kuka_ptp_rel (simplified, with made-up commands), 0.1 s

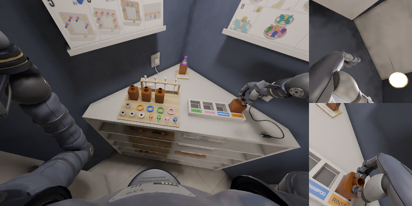R joints 64 99 -67 120 -111 53 -141, 445 -457 990, 1 0 -100, 99 -14 1, 17, tips 16 30 124, 24 61 125, 6 63 125, -10 43 56, -22 42 51. L joints 30 13 8 141 -26 1 108, 344 219 1435, 32 -63 70, 20 -68 -71, 96, tips 15 12 123, 21 -106 124, 4 -106 125, -13 -107 122, -28 -104 102. Torso joints 688. Camera 126 -4 1393, 62 -3 -78, -4 -100 0

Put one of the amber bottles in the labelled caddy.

R: PTP_REL {A1 -0.28, A2 -0.02, A3 -0.30, A4 -0.03, A5 -0.41, A6 -0.47, A7 0.24}
R: GRIP(2.2)
